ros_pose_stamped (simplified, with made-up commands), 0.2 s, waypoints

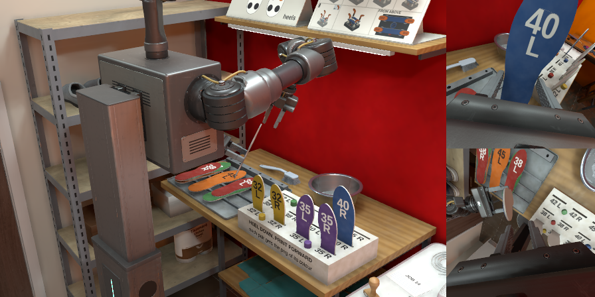R 535 44 1107, -24 31 -92, 57 -72 -39, 32. L 499 159 950, 51 -75 -42, -81 -58 6, 68. Base. Camera -682 -1155 1722, 59 71 -39, 76 -65 -4
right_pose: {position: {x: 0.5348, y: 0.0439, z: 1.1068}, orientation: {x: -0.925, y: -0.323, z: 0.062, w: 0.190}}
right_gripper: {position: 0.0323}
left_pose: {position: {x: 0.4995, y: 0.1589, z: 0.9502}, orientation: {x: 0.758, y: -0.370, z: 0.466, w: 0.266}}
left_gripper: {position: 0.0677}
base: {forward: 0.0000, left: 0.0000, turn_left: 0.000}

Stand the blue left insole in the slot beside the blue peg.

right_pose: {position: {x: 0.5398, y: 0.0715, z: 1.1114}, orientation: {x: -0.932, y: -0.293, z: 0.064, w: 0.204}}
left_pose: {position: {x: 0.4997, y: 0.1585, z: 0.9512}, orientation: {x: 0.757, y: -0.373, z: 0.465, w: 0.268}}
left_gripper: {position: 0.0597}
